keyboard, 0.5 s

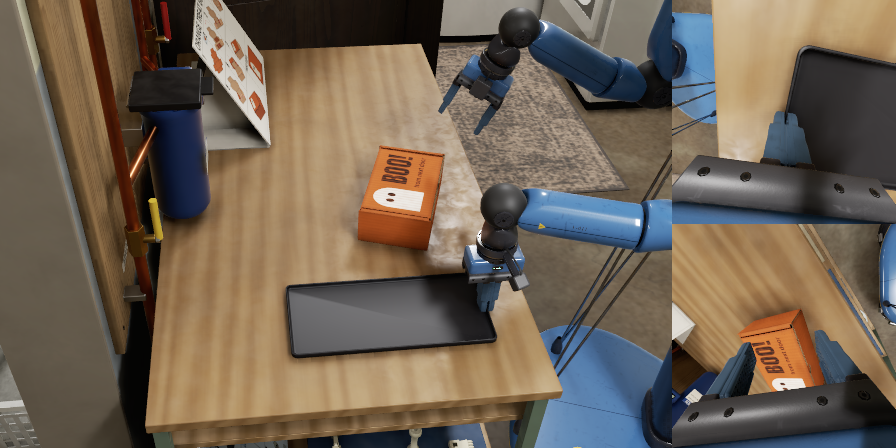R 269 869 1370, -36 93 9, 85 37 -37, 74. L 285 1024 995, 0 100 0, -99 0 -11, 3. Base. Camera 1822, 1 65 76, 100 -1 0

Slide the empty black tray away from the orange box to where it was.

L> a77 s9 x3
